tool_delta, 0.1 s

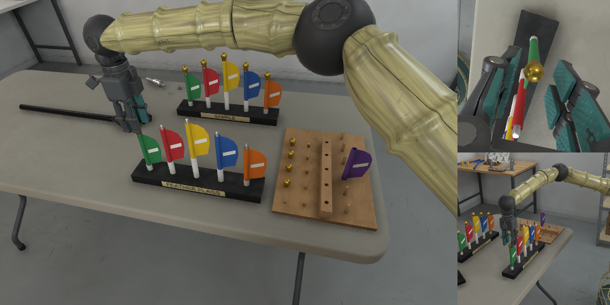R -279 440 638, 2 100 0, 25 -1 97, 38. Camera 1394, -3 66 75, 100 5 0

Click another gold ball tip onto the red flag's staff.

R488501455500500502500
